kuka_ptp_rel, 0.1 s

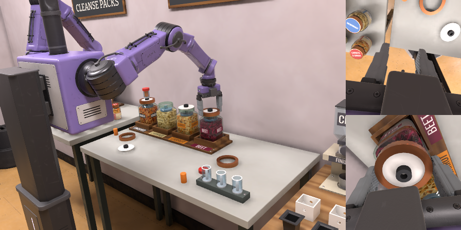R joints 115 2 14 60 2 -67 144, 634 -183 157, 0 0 -100, -93 37 0, 88. L joints 169 0 -16 129 17 -48 -6, 380 330 262, 0 0 -100, 0 -100 0, 46. Torso joints 799. Base. Camera -442 -1056 593, 66 69 -30, 70 -71 -9

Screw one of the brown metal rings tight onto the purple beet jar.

R: PTP_REL {A1 -0.03, A2 -0.01, A3 -0.01, A4 -0.04, A5 0.06, A6 0.04, A7 0.09}
R: GRIP(94.0)
